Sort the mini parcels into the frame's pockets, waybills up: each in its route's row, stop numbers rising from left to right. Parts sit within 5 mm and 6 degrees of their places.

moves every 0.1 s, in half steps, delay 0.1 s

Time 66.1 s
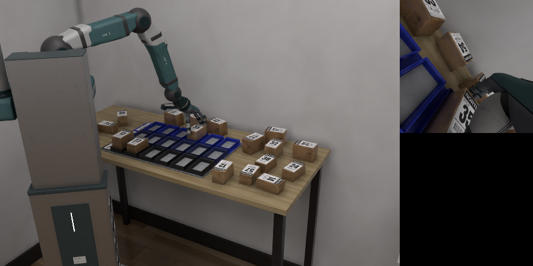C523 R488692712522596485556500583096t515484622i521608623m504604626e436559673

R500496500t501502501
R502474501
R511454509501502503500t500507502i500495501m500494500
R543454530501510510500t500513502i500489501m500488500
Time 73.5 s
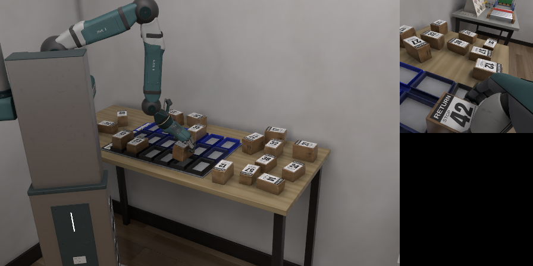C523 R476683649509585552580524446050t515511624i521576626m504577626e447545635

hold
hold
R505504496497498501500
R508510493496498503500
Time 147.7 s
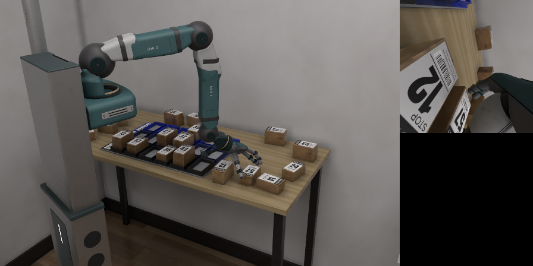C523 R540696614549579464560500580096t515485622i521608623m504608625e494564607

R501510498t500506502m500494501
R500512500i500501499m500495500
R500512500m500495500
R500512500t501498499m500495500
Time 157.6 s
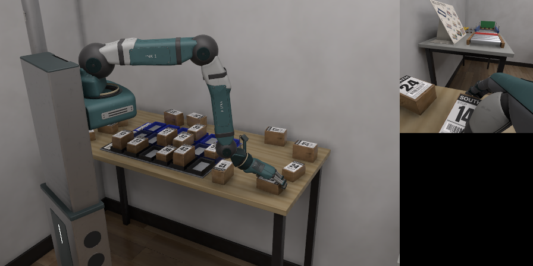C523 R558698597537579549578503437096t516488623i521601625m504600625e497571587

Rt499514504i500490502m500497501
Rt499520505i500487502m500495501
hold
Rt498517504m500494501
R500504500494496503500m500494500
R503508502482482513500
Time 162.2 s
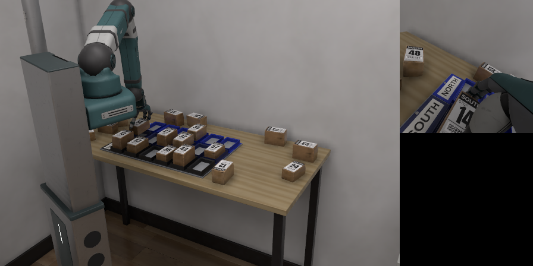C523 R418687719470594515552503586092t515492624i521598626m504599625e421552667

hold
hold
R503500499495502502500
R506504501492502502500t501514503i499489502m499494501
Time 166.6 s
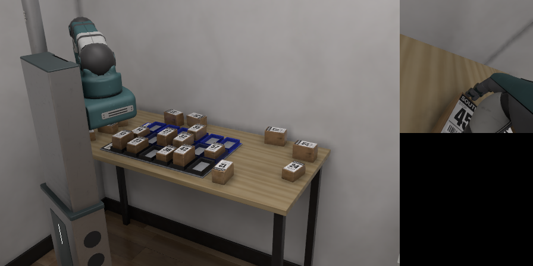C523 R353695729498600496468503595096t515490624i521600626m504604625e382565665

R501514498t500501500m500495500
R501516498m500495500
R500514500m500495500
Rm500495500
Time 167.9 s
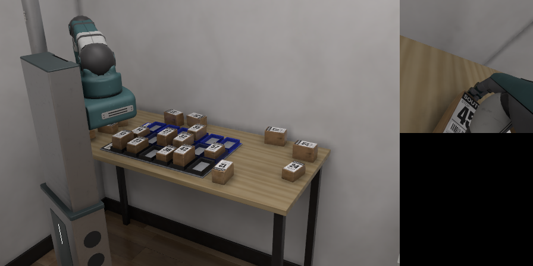C523 R354690728498600496469503595092t515492624i521600626m504598625e383559664

R573404472501508498500
R599426461499512497500
R617456453499514497500
R626478451500516496500
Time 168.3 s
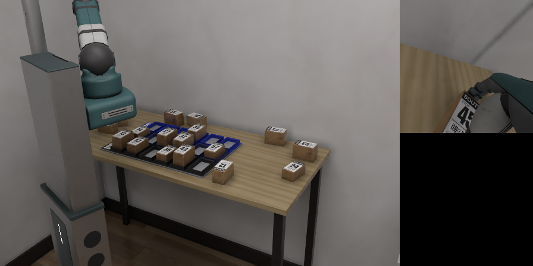C523 R372674721500600498476502597092t515492624i521600626m504598625e392540661

R630492451500518496500
R631498449498520495500
R634500448498522495500
R633500450500522496500
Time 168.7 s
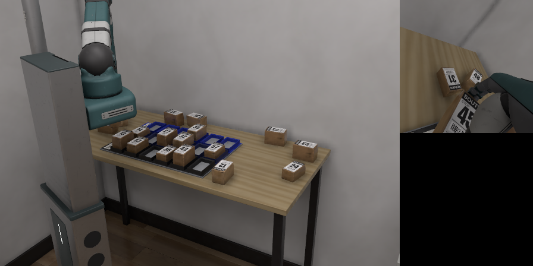C523 R398673711502600498490502599092t515492624i521600626m504599625e406535660

R633500450500524496500
R633500450498526495500
R634500448498526495500
R634502448498528495500
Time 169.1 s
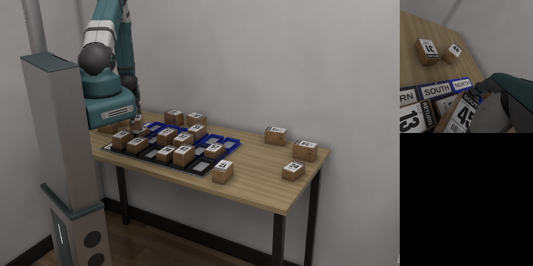C523 R424673701504600497507502600092t515492624i521600626m504599625e422533658

R634502448498528495500
R636500449498530495500
R637500448498530495500t499517503i500492502m501491500
R635500447498530495500
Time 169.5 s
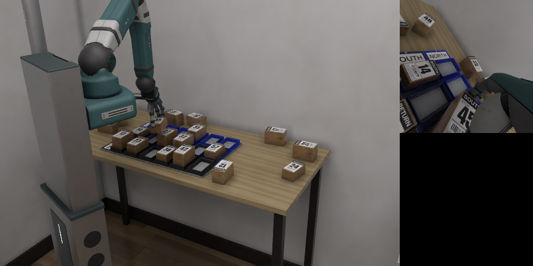C523 R450673691506600496528503596092t515492624i521601626m504598625e439532654

R635504447497528496500
R634508448497528496500
R631524449497528496500
R620546452497524496500
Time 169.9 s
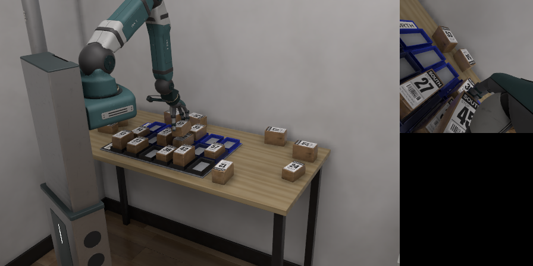C523 R476675681507600493546503588093t514492624i521601626m505598625e455534647

R588562464497516496500
R547568481499508497500
R517552491
R505524496
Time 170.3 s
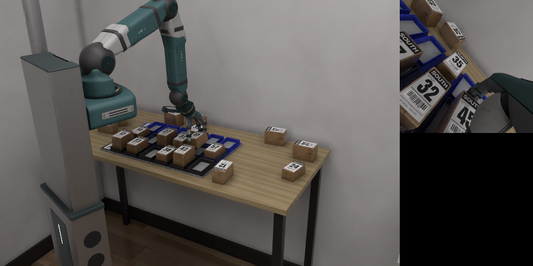C523 R487688676507599491553504585093t514492624i521601626m505598625e464546646

hold
Rt501517503
hold
R502502501500502500500
R501506503502502501500
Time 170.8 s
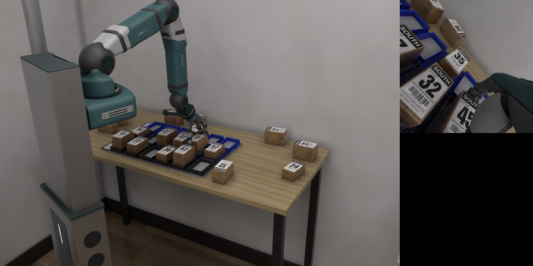C523 R488688676508599491553503585093t515492624i521601626m505598625e465547646

R501512503502502501500
R499518502
R500524500
R500526500
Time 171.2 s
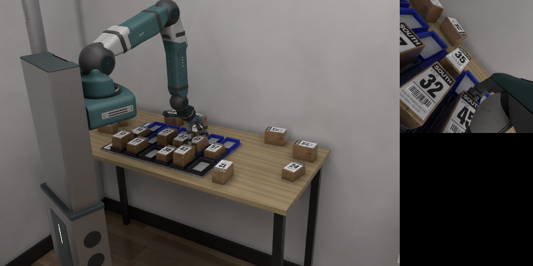C523 R488691676507599492554503584093t515492624i521601626m505598625e465551647

R503522499500502500500
R505514498t501516503i499492502
Rt500508502i499496501m500496500
Rt501500500i501500500m500501500
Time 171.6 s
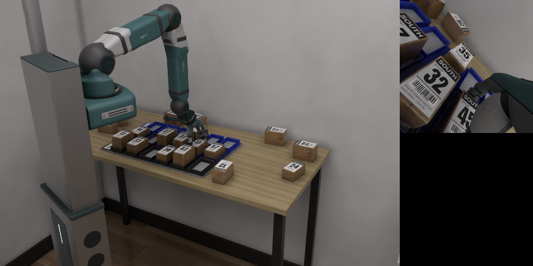C523 R489695676507599492555503584094t514491624i521601626m505598625e466554648

R501502498t501499500i501502500m500503500
R499500497t501498499i501504499m500505500
Rt501497499i500505497m500508499
Ri500505498m500506500
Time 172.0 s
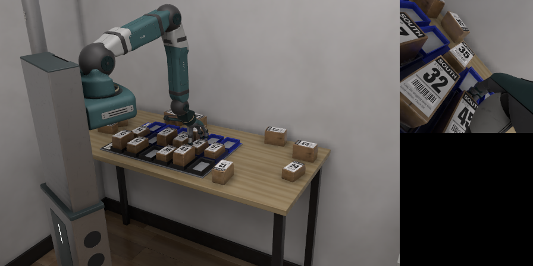C523 R488695676507599492555503584096t514489623i521604625m505602625e466554648

Rt501499500i500501500
Rm499501500
hold
R500482500
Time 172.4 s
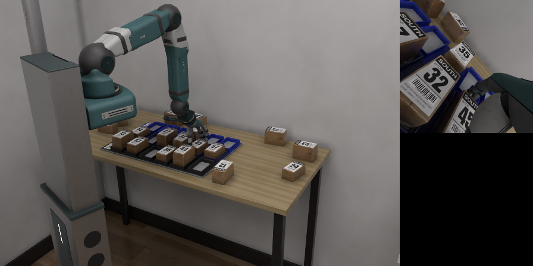C523 R488695676507599492555503584096t515487623i521607624m504607625e466554648

R500454500i500501500m500501500
R525442484499502497500t500492496i500508496m500507496
R563450460498508492500i500508495
R596468441497510489500i500508495
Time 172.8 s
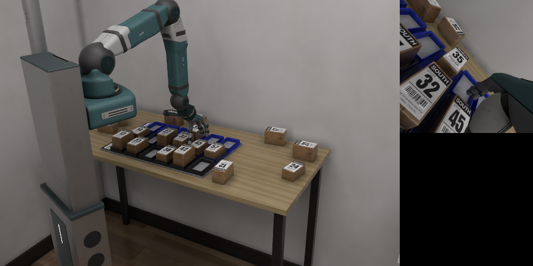C523 R492686674509599492556502583096t516483621i521608623m504611623e467545642

R610484433495510488500t500499498i500507496
R613494432493510487500
R615498429493510484500
R615500429493508484500
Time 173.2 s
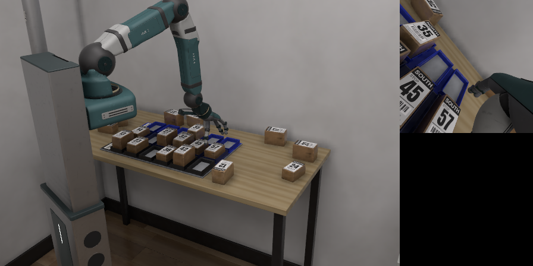C523 R514683661516598487562500578096t516481619i521612622m504614621e477545631

R616500427492508486500
R615500429489506487500
R615500429489506487500
R615500429490504485500
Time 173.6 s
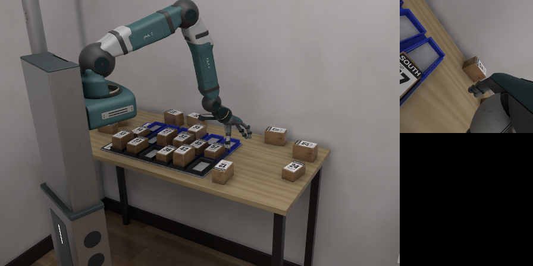C523 R538683647525595480566499575096t516481618i521612622m504614621e485549620

R615500429490504485500
R615502429489502487500
R614506431488502489500
R611514431488502489500
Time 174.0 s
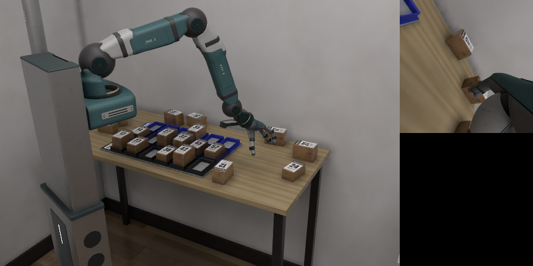C523 R562683633532590472568499574096t516481618i521612621m504614621e491557610

R608526434488500489500
R586538447490500490500
R556548465492498493500
R527540485496498495500
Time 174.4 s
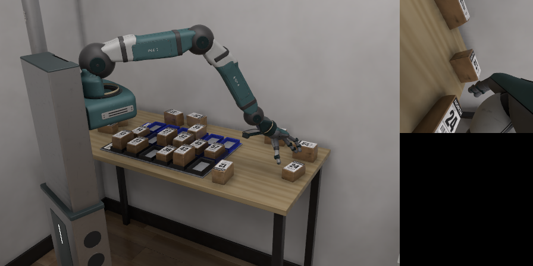C523 R582689620538586465568500573096t516481618i521612621m504614621e495572604

R509520496
hold
hold
hold
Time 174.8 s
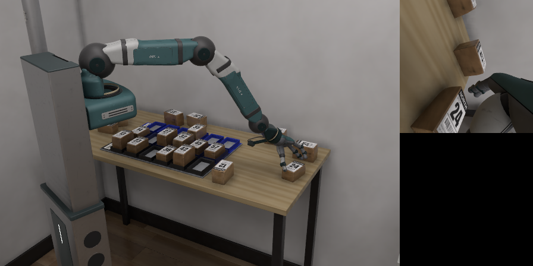C523 R584693619539585464568500574096t516481618i521612621m504614621e495575604

R500502500
R500508500t500499500i500500499m500499501
R500510500t500503502i500489504m500495503
R499512502
R499512502t500504503m500494503
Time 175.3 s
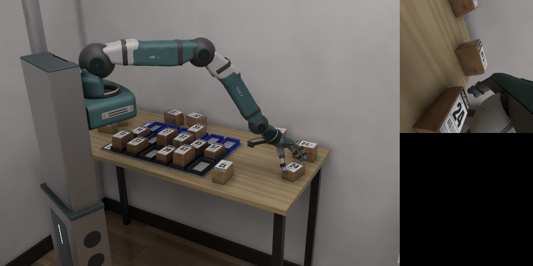C523 R584694619539585464568500574096t515482619i521603625m504611623e495577604

R499512502t500503502i501503499m500495502
R500510500t500504502m500495501
R500512500t500505502m500495500
R500512500t500501500m500495500
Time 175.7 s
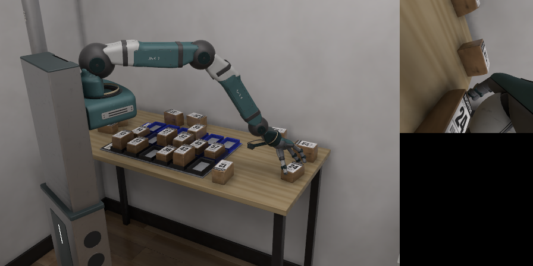C523 R584697619539585464568500574096t515486622i521601626m504605625e495579604

R500514500m500494500
R500512500t501500500m500494500
Rm500494500
Rm500494500
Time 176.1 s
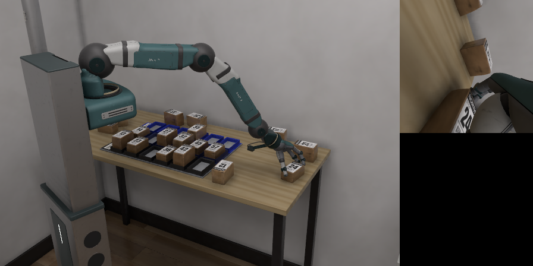C523 R584698619539585464568500574096t515484621i521603625m504597625e495581604

Rm500495500
Rm500495500
Rt501507502i500498500m500499500
Rt501513504i500494502m500497501
Rt501519504i500491502m500495500
Rm500494500
Rt501517504m500493500
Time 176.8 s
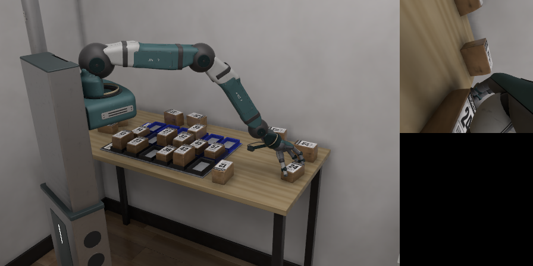C523 R584698619539585464568500574095t514488622i521600626m504595625e495581604

Rm500492500
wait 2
R503506499512514511500
R505510498523528520500
R508510498530538524500
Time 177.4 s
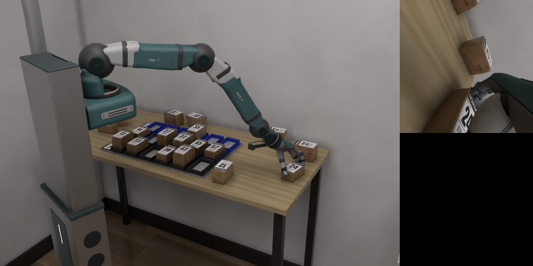C523 R584699619530589467574499567095t512487622i521599626m504595625e495581603

R506506497532542525500t505515504
R506506497533546523500
R505506496535548519500
R503506495535550515500
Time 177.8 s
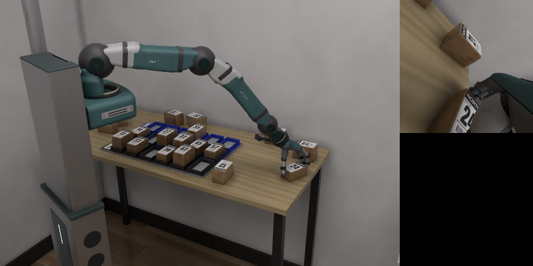C523 R585699619508598483591500542095t513487622i522599626m503596625e496584601

R501506494534550512500
R502506492535550508500
R500506491536550506500
R499506493535548503500
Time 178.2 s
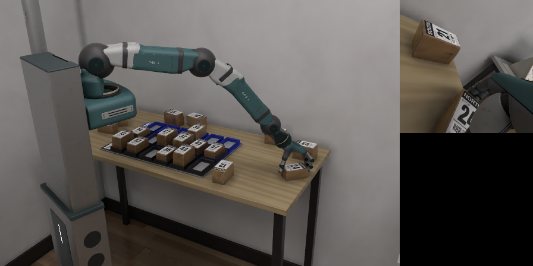C523 R585699619500600506600499508095t516488623i522599626m503596625e496584600

R498506495531542501500
R497500496521526500500t501514503i498494501m501489500
R497490496
R497466501
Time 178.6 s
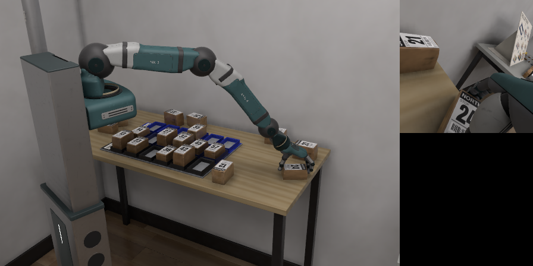C523 R585698619503598521599499489094t517488623i521598626m504596625e496582599

R494440506
R476414523500496500500t498513503
R454406541499492502500
R433420563499486502500
